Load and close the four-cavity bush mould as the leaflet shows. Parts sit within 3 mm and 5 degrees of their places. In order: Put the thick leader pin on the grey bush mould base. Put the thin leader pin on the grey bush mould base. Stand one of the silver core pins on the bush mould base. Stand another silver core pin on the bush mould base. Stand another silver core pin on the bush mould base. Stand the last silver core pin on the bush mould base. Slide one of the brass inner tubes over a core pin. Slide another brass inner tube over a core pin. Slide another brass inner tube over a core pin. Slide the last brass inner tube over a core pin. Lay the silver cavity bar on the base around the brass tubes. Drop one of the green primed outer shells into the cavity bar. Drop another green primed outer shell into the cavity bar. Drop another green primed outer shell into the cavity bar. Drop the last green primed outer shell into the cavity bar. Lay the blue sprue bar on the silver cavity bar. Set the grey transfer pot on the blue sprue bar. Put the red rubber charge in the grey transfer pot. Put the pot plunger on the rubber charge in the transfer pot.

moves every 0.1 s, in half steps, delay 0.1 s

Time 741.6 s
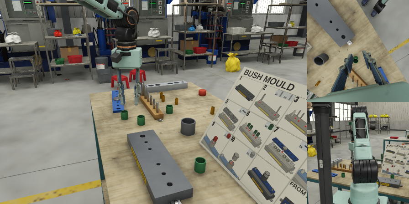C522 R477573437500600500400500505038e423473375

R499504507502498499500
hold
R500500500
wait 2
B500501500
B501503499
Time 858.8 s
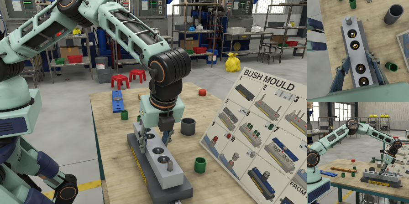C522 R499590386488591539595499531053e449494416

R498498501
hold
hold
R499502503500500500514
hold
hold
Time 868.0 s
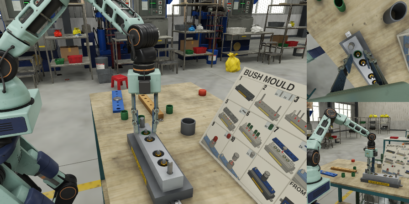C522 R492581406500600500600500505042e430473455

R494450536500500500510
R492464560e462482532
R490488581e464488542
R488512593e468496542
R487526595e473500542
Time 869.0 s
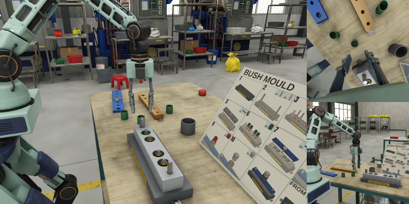C522 R487585446500600499600500505052e416471474

R495518539
R496510521
R499506512
hold
hold
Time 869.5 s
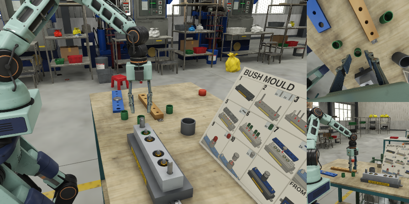C522 R486588452500600500600500505052e414472477

hold
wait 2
R500514496
R499528494
R499534494
R499528498
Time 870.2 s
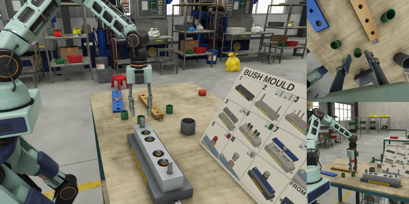C522 R486592451500600500600500505052e417474477

R500518500
R498506501
hold
R500498500500500500470
hold
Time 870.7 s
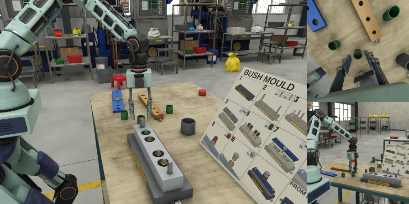C522 R486594451500600500600500505052e418475477

hold
hold
hold
hold
hold
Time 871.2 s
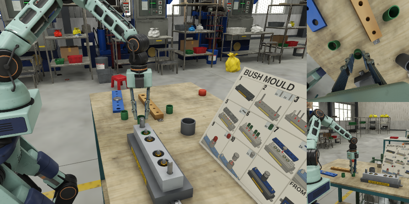C522 R486594451500600500600500505031e418475477

hold
R499482498
R501460497
R500434491
R504416479
R508412457
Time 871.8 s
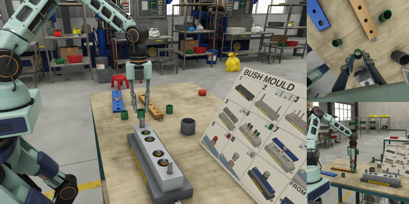C522 R486581449501600500600499505031e413469474

R510420439e495478469
R515434419
R516452408
R519472398
R520484395
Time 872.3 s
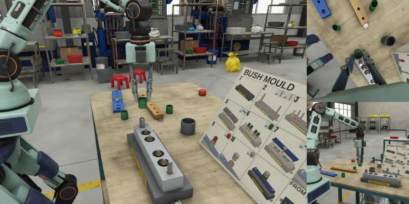C522 R490566427500600500600500505031e416465463

R519492393
R517496394
R517508403e547522462
R516518412
R513528440
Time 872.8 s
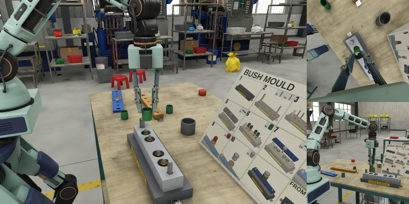C522 R494567400500600501600500505031e428470451

R507530466
R501524487
R500514496
R500506500
hold
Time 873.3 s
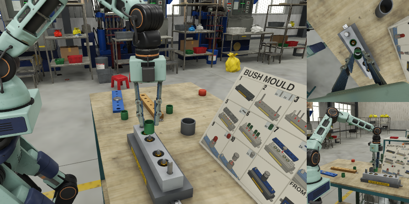C522 R495572395500600500600500505031e432473449

hold
hold
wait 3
R500516500498500501500
R501532497
R501536497
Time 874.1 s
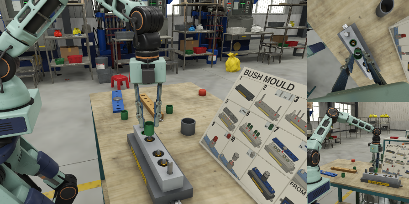C522 R495575396500600499600500505031e433474449

R499530498
R498532501
R499536498
R500526500
R500514500
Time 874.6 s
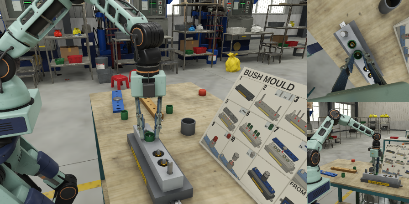C522 R495584395500600499600500505031e436477449

R500506500
hold
hold
hold
R498498501500500500511
hold
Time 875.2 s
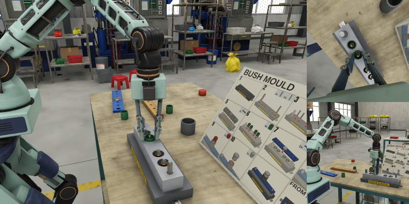C522 R495585395500600499600500505032e436477449

R500500500
hold
hold
hold
R500482500
R498464505
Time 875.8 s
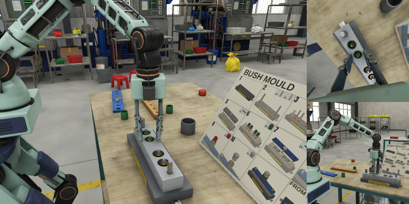C522 R495584395500600499600500505042e436477449

R492446521
R483442540500500500510e458468529
R472456565e448468540
R465480585e441468545
R461500596e441474545
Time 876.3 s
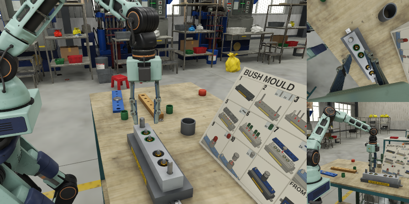C522 R491572406500600499600500505052e423468457

R461514596e449480542
R463524595e454486540
R462528593e456490539
R462530593e459494536
R460530594e458494534
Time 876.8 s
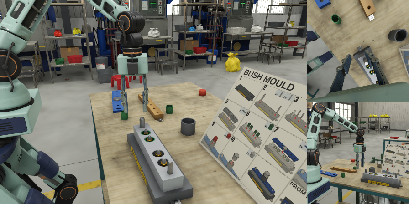C522 R480577432500600499600500505052e410464468

R462528593503500501500e460496533
R463528590
R464528588
R467526580
R474520561
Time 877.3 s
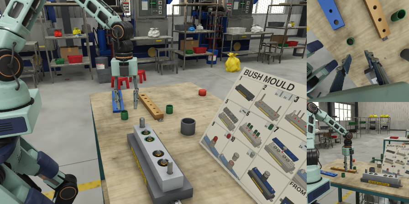C522 R471585456500600499600500505052e400464477

R482512543
R489506525
R495504513
hold
hold
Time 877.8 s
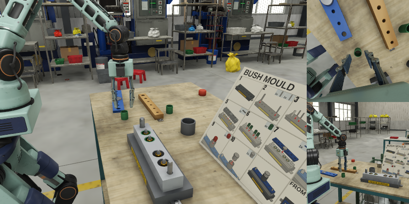C522 R467587465500600499600500505052e398465479

hold
hold
hold
R500514496
R501528493502500499500
R501534493
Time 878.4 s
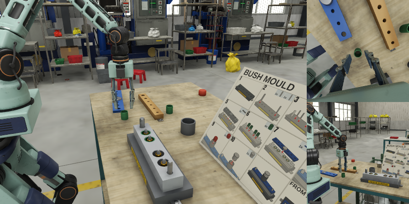C522 R467590464500600500600500505052e400466479

R501530497
R498518501
hold
hold
R500500500500500500470
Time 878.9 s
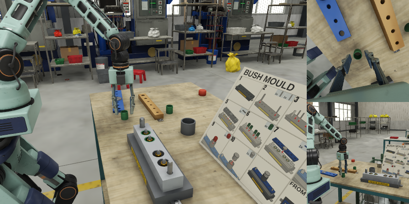C522 R467594464500600500600500505052e402467480

hold
hold
hold
hold
hold
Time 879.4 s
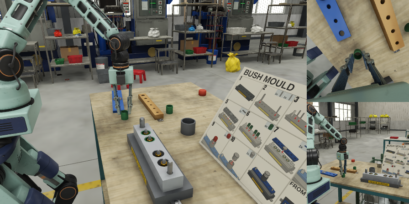C522 R467595464500600500600500505031e402467480

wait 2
R500480500
R501458497
R505432487e470478482
R510418474
R519418453
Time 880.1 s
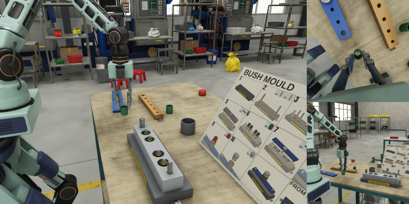C522 R468584462500600501600500505031e396462475

R527428432
R536442417
R537458410
R539472404
R539480400
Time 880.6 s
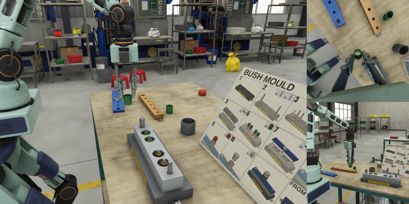C522 R476568442500600501600500505031e402459465

R540488402
R540492402e558520479
R541496399
R540496402
R537494401497500499500
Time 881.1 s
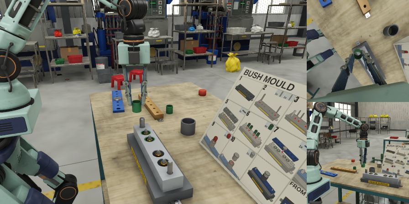C522 R487565415499600501600501505031e419465457

R537494401
R539496400
R540500402
R538510407
R533522416e550542450
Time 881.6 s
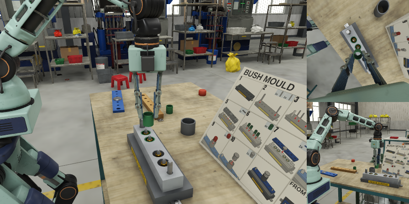C522 R497564388499600500600501505031e434474442

R525530441
R512532468
R503524488
R503512497
R501504502
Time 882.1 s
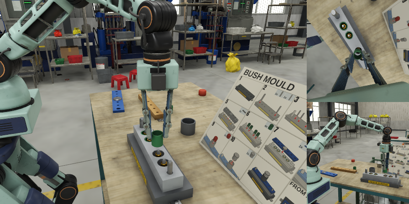C522 R501572377500600500600500505031e441480437

hold
R500500500
hold
hold
hold
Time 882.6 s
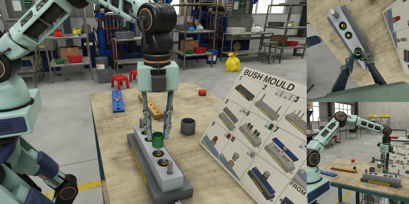C522 R501572377500600500600500505031e441480437

hold
R499516498
R501532497497500499500
R501538497
R500530500
R500532500
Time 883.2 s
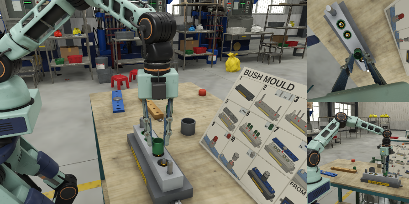C522 R501578376500600499600500505031e442482437

R499534498
R500526500
R500514500
hold
R500502500
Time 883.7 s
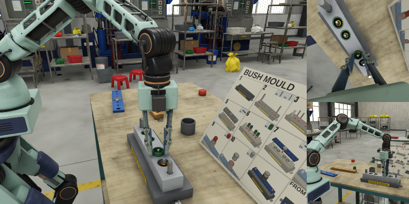C522 R501585376500600499600500505031e444484437

hold
hold
R500500500500500500511
hold
hold
hold
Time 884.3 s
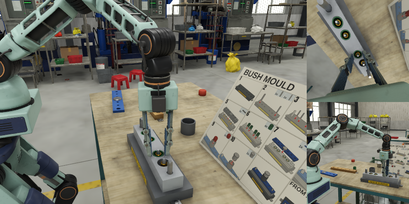C522 R501585376500600499600500505042e444484436

hold
hold
R499482503
R500464509500500500510
R505454531
R510456557e482482538
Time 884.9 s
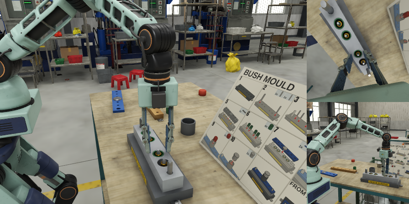C522 R501580378501600499600499505046e441481438

R513472584e481486552
R516492602e481492556
R515506605e485498555
R515512605e486502554
R518516606
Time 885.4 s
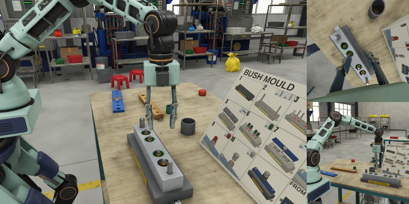C522 R505576402500600499600500505052e437479453

R516518607
R515516605503500501500
R514516603
R518516606
R518516606
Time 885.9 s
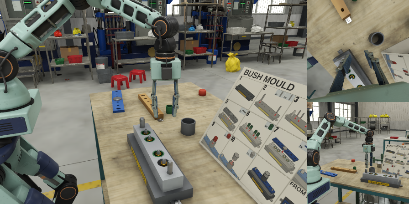C522 R510580430500600499600500505052e434482466

R515516605e492522547
R515516605e492526547
R516516607
R516516602502500499500
R516514596
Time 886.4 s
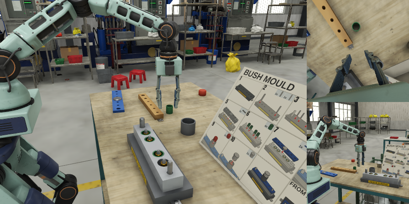C522 R515584459500600499600500505052e432489477

R513514590
R510512572
R508508549
R505502526
R502502514
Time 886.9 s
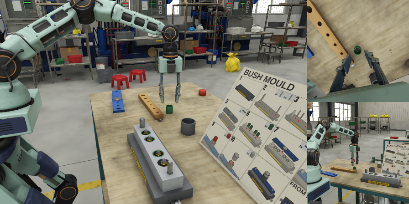C522 R518587478500600499600500505052e433494482

hold
hold
hold
hold
hold
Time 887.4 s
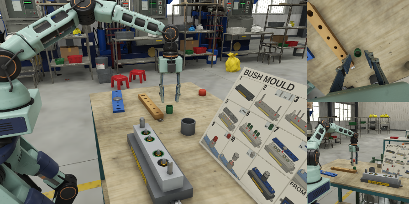C522 R518588479500600500600500505052e433494482

R498512496
R498526490
R499534492
R499530498
R498518501
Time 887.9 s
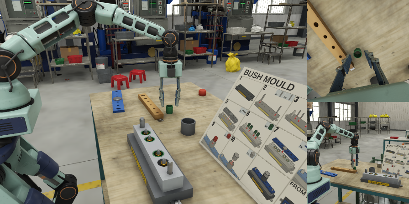C522 R517594477500600500600500505052e434496482

R500506500
hold
R500500500500500500470
R500500500
hold
hold
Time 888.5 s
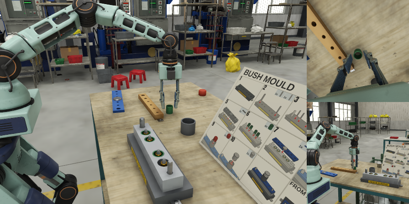C522 R517595477500600500600500505033e434497482

hold
hold
hold
hold
R500482496e496496502
R499464487
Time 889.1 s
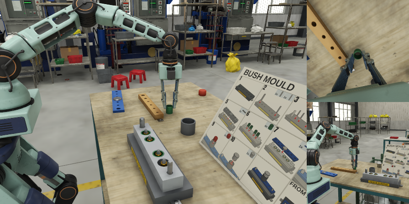C522 R518593477500600500600500505030e434496482

R495452459
R491454425
R490464402
R488474394
R489480391e507476462
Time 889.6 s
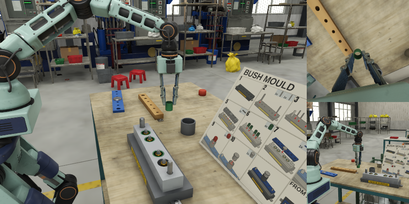C522 R515583458501600500600499505030e432487474

R488482387e509480461
R488482387e510482458
R487482390
R488480387
R489482391
